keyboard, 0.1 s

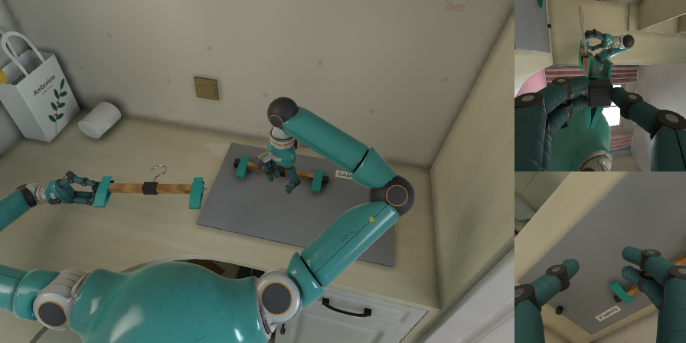R 61 756 640, 2 100 -2, -61 3 79, 45, tips 0 -32 146, 12 31 147, -12 31 146. L -480 809 667, 97 -24 -6, -24 -97 1, 20, tips 0 19 145, 12 -19 146, -12 -19 146. Base. Camera 987, 0 74 67, 100 1 0

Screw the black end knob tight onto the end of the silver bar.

R> d26 f11 w3 e5 L> x15
